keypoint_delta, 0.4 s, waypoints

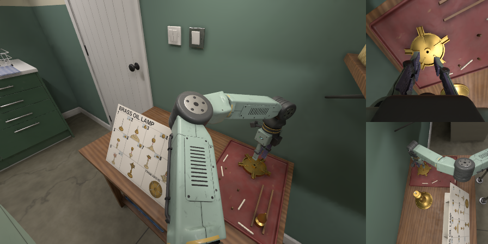R 344 519 457, 0 100 1, -87 0 -49, 32. Base. Camera 614, 0 59 81, 100 0 0

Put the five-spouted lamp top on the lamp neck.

R498564498502499500502500501 B500500500
